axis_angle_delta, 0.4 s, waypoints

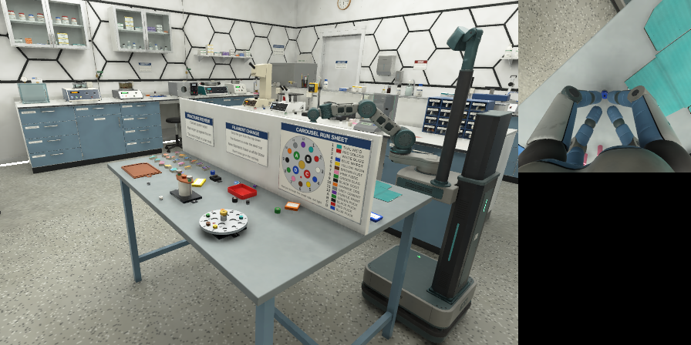R 594 384 901, 0 0 -100, -14 99 0, 20, tips 0 -19 157, 20 0 157, 0 20 157, -20 0 157. Base. Camera -581 1719 1407, 74 -59 -33, -62 -78 2

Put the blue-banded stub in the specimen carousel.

position: 0.0 0.0 -2.9; rotation: 0.43 0.87 -0.24 0.3; thumb: 0.0 0.0 0.0; index: 0.0 0.0 0.0; middle: 0.0 0.0 0.0; ring: 0.0 0.0 0.0
